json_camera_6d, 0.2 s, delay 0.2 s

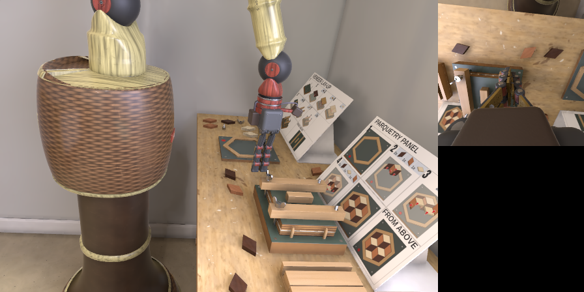R 114 55 900, -9 90 42, -20 -43 88, 0. Base. Camera 556, 10 -90 -43
{"arm": {"position": [0.114, 0.055, 0.900], "rotation": [-0.977, 0.006, -0.214, -0.196, -0.433, 0.880], "gripper": 0.000}, "base": [0.000, 0.000, 0.000]}

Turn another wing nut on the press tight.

{"arm": {"position": [0.175, 0.062, 0.902], "rotation": [-0.976, 0.006, -0.216, -0.197, -0.438, 0.877], "gripper": 0.000}, "base": [0.000, 0.000, 0.000]}
